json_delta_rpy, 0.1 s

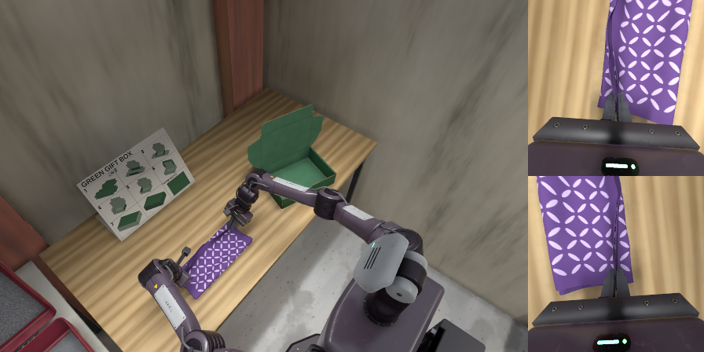R 678 -140 811, 20 33 -92, 98 -5 19, 3. L 674 133 811, 18 -34 -92, -98 -5 -18, 3. Base. Camera 98 376 2073, 40 -50 -77, -77 -63 1

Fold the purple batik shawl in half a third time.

{"right": {"grip": 0.00}, "left": {"position": {"x": -0.3, "y": 0.1, "z": -0.6}, "grip": 0.00}}
